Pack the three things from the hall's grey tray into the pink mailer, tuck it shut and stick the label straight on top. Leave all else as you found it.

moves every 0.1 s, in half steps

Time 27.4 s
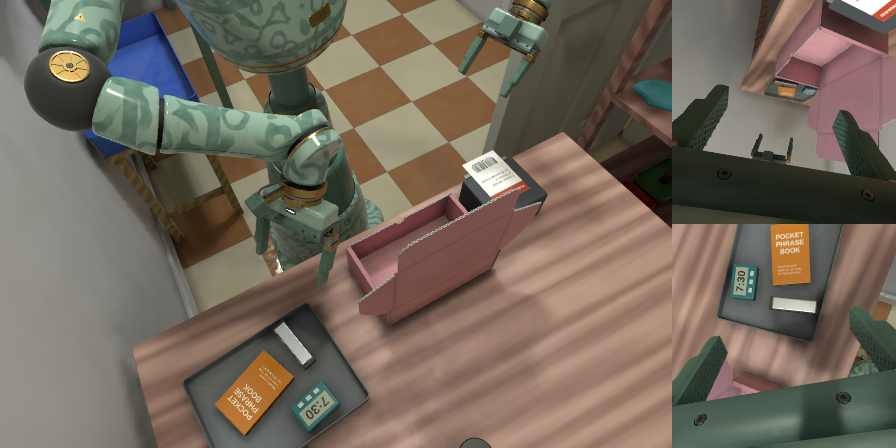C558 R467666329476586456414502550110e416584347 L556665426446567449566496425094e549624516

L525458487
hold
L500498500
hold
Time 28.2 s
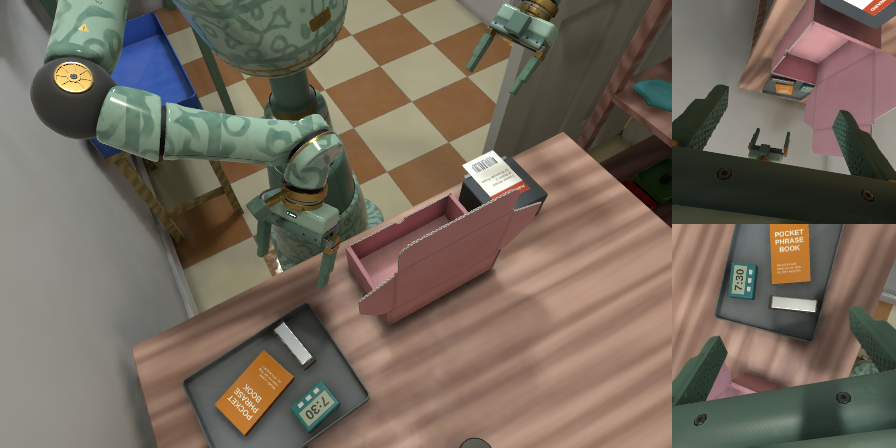C558 R467669329476586456414502550110e415587347 L559663425446567449566496425094e552622515

R500546500e491558504 L500546500e515526507
R500554500e493562503 L500552500e510532506
R500548500e493558503 L500548500e508534505
R499540502e494552501 L500540500e508534505
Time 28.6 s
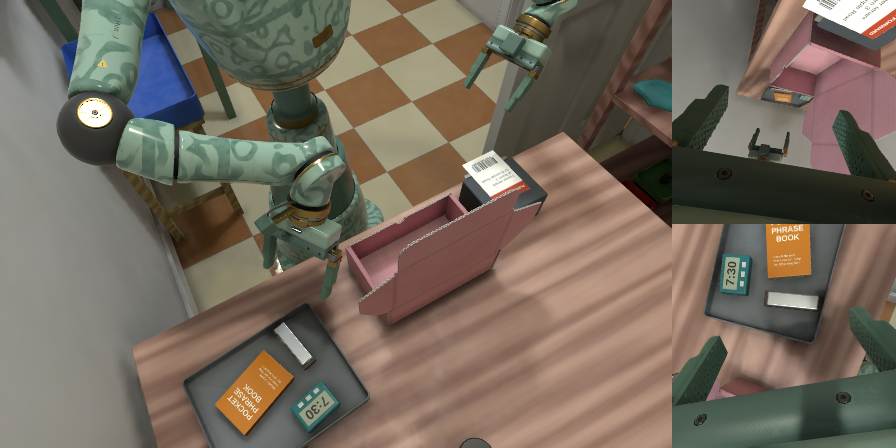C558 R467679329476586456414502550110e414601348 L559673425446567449566496425094e555629516

R499540502e494550501 L499540502e508534505
R500542500e494550501 L499542502e507534504
R500540500e494550501 L500540500e507534504
R500538500e494548501 L500538500e508534503
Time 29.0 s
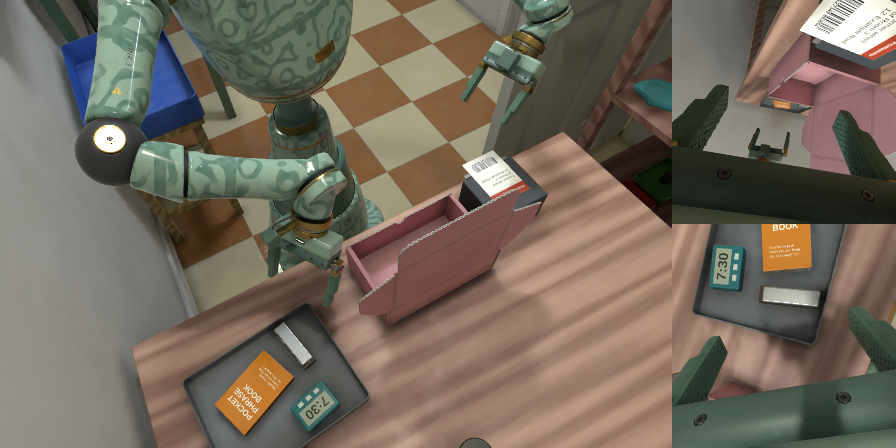C558 R467688329476586456414502550110e413612348 L559682425446567449566496425094e557636517

R499538502e494548501 L500536500e508532505
R499530502e493546500 L499530502e512528507
R498518499e490538501 L499516502e512520507
Re493520500 Le507506504
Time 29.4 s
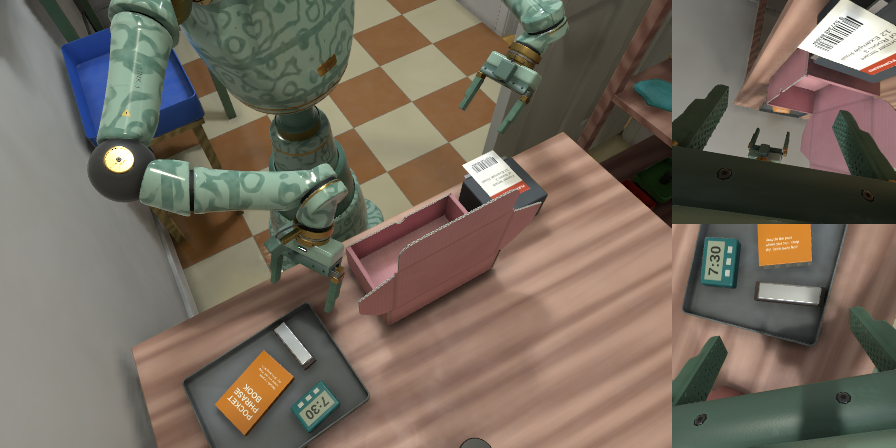C558 R467695329476586456414502550110e412622348 L559688425446567449566496425094e559642518

hold
R499500502
hold
hold
B501499497
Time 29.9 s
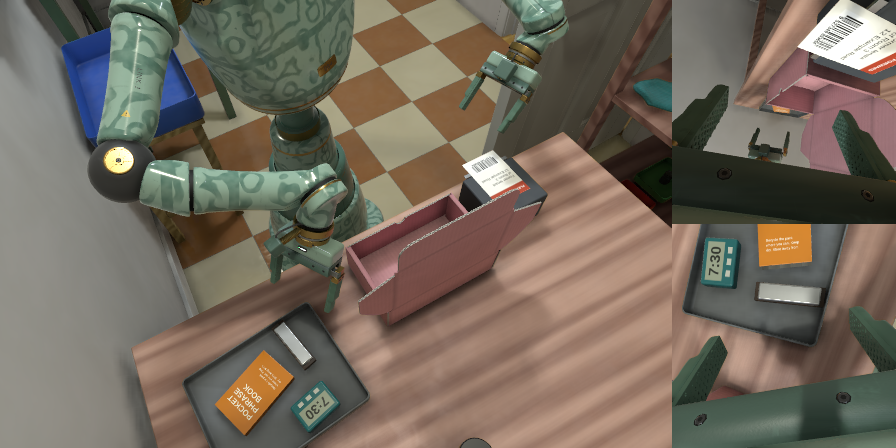C558 R466695329476586456414502550110e412622348 L559688425446567449566496425094e559642518

B506497487
B513494474
B518491463
B520489458
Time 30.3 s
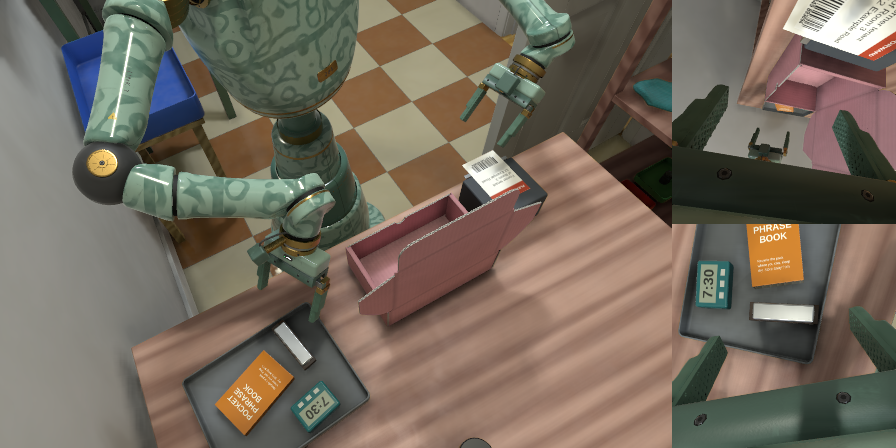C558 R458695324473586457417502556110e405622346 L558688412442567453560496420094e564642505

B519489460
B515491468
B509495480
hold
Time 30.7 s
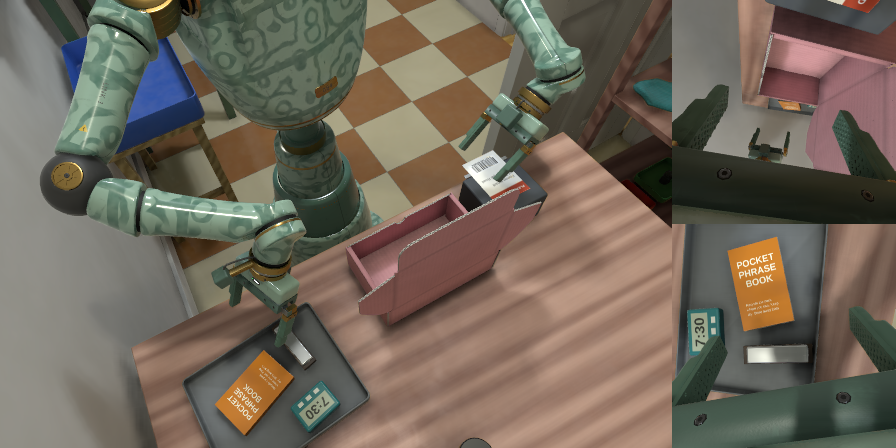C558 R447695316469587460423502564110e395622344 L554688395438567459552496415094e569642487

R501496506
hold
hold
hold
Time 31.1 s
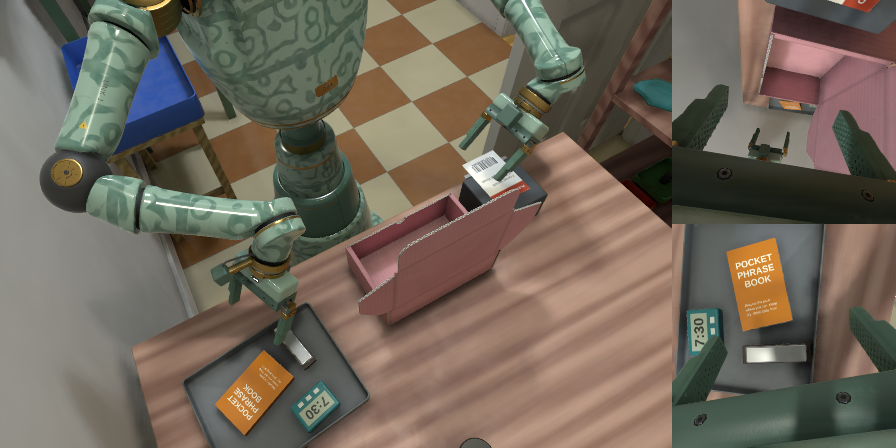C558 R446695316469586460423502564110e395622344 L554688395438567459552496415094e569642487

hold
hold
R513478480502498501484
R528458456503498502500
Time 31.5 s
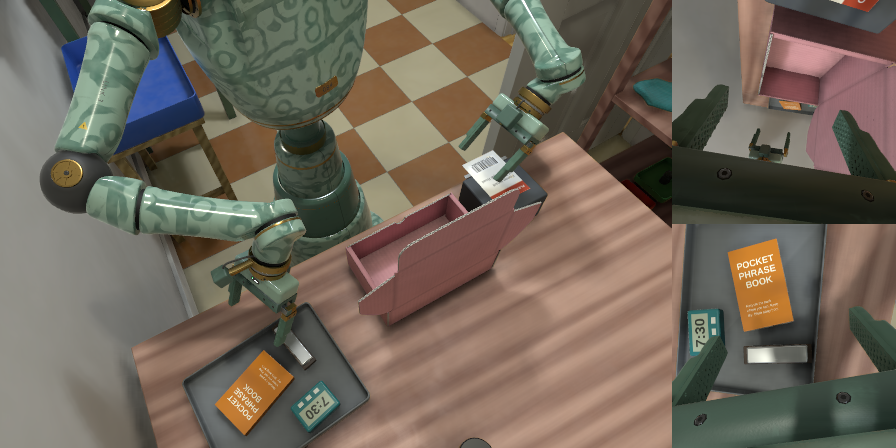C558 R447693314469586461423501564110e396622344 L554688395438567459552496415094e569642487

R534450446
R529452450
R516468470
R505490492
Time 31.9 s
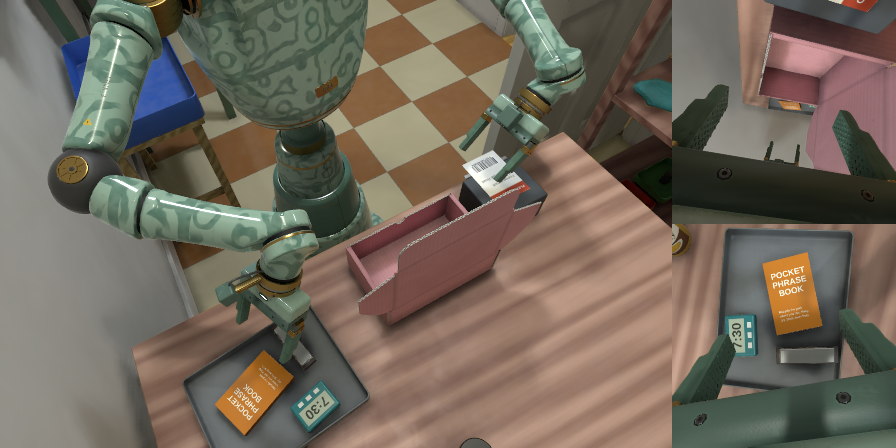C558 R453684305469587462423500564094e401619342 L554688395438567459552496415094e569642487

hold
R500500500
R497504498 L500500500498502499500
R488530490504500498500 L502498501491510492500
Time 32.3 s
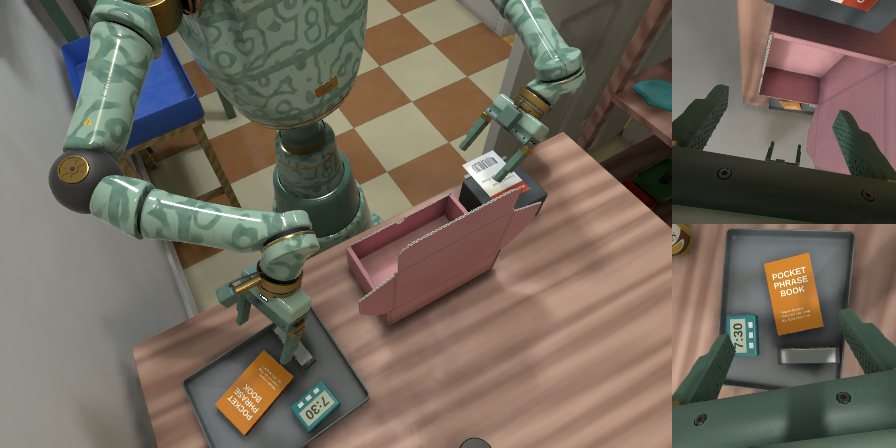C558 R453684304469587461423500563094e402619342 L554688395438567459552496415094e569642487

R475560480508500495500 L503496502483520485500
R469574474509500494500 L504496500480524483500
R469576474508500491500 L506498499479524484500
R471574475508500491500 L506498501480526483500
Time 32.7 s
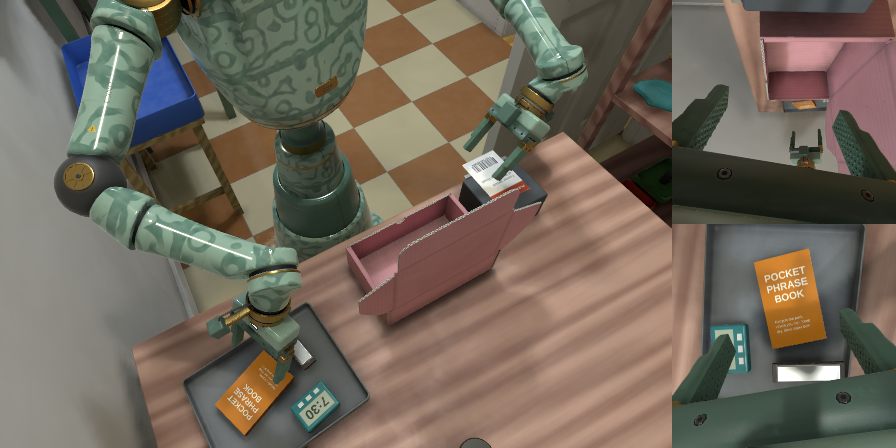C558 R448697300472590466423499564094e400624344 L555688395439568459538480410094e569643486

R473572476507498493500 L503498502480526483500
R473574476507498493500 L504496500480524483500
R472570477507500493500 L504498500482522484500
R482542487 L502498501489514491500
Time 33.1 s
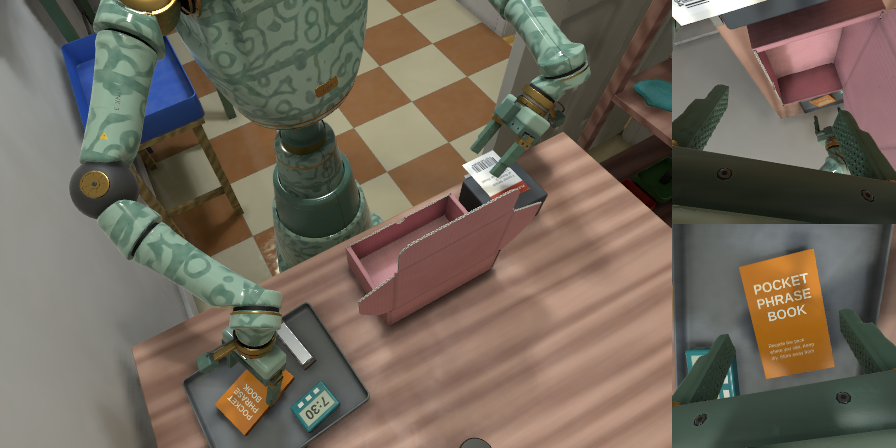C558 R441716293477594473423500563094e401630346 L556687395441570460514460409094e569643486

R493512496501500498500
hold
hold
hold
hold
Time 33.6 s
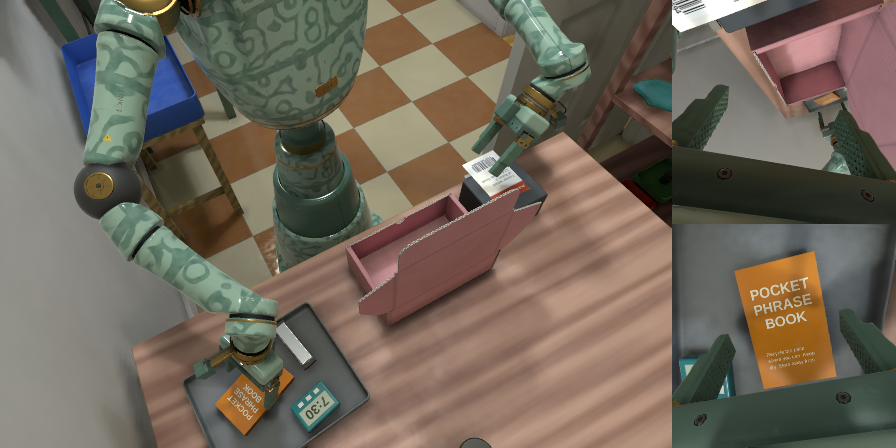C558 R440717293478594473423500563094e402631346 L556687395441570461512459410094e569643486

R500498500
R501498498
hold
hold
hold
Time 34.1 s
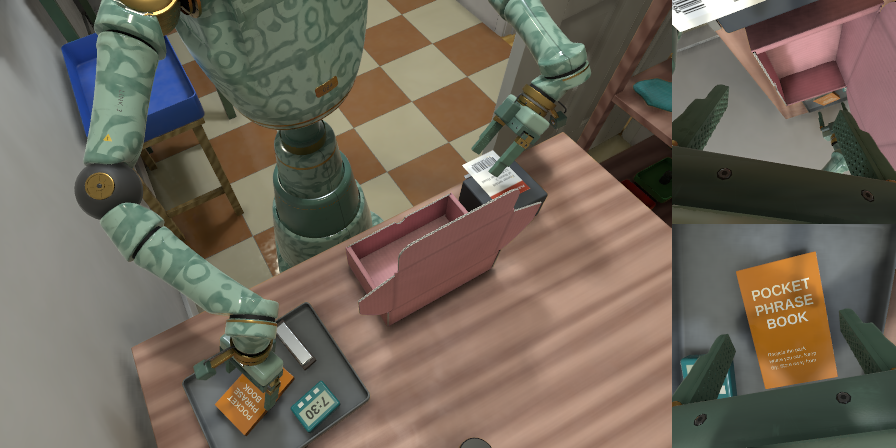C558 R441717292478594473423500563094e402631346 L556687395441570461512459410094e569643486

R499516502 L503498499491512492500
R501532503 L504498500481522486500
R501534503 L506498499478524482500
R501530503 L506498501480524483500
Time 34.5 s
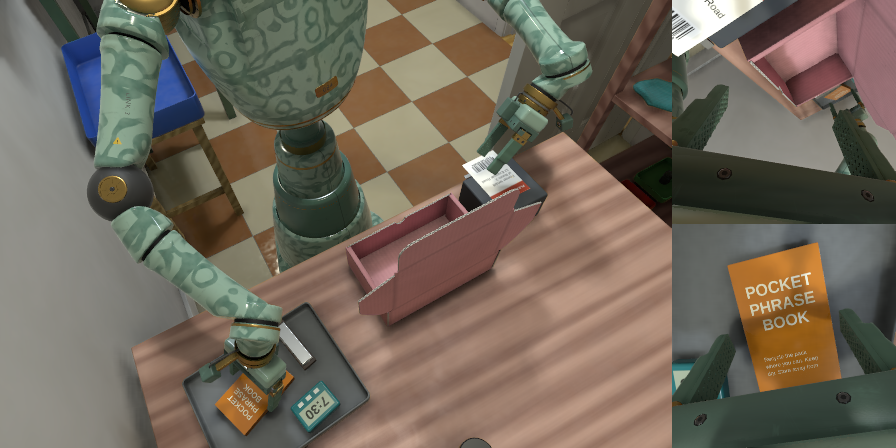C558 R441723293478594474423500564094e405634347 L557687395442571460493447415094e568644486

R497528501 L506496501480526483500
R499526502 L504496500480526483500
R500520500 L504498500480524483500
R500516500 L504498500482522484500
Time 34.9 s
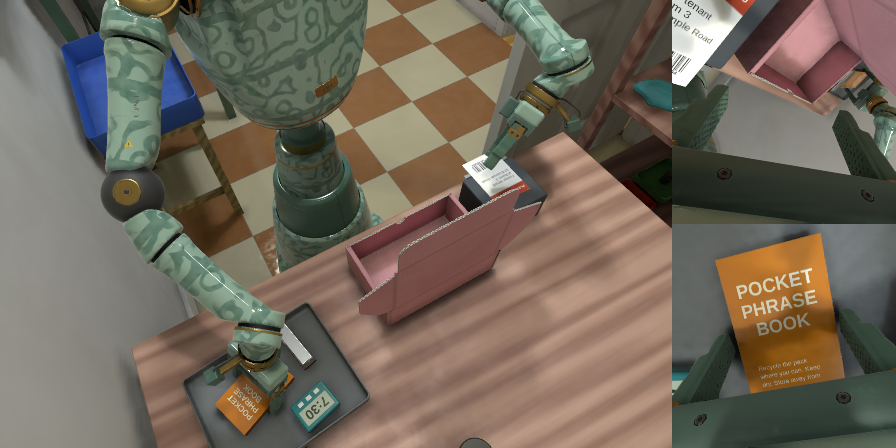C558 R441729293478594474423500563094e408637348 L559687395444572460471437428094e568644486

L503498502488514490500
hold
R499500502
hold
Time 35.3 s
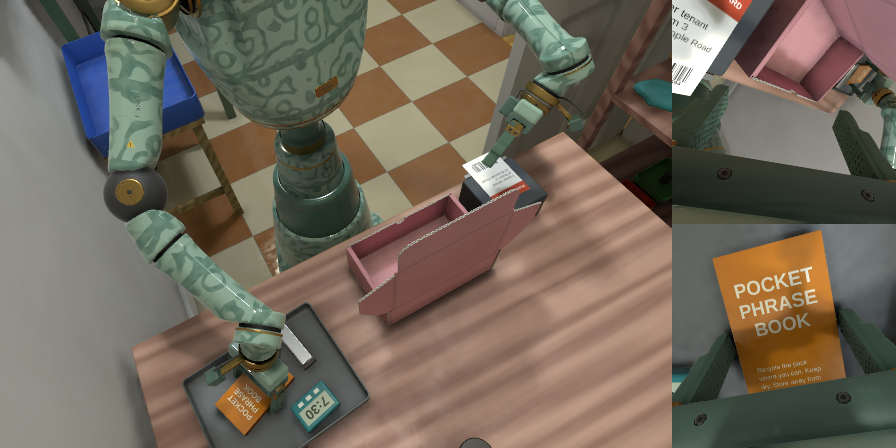C558 R441730293478594473423500564094e409638349 L559686395444572459466435432094e568645486

R500500500500500500494
hold
R500498500501498498494
hold
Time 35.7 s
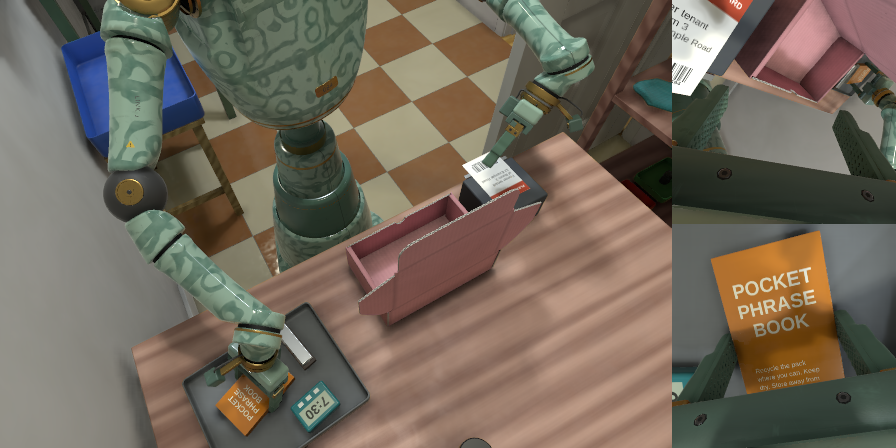C558 R441730293479594474422500563085e408638349 L559686395444572459466436431094e568645486

R499500502500500500494
hold
hold
hold
hold
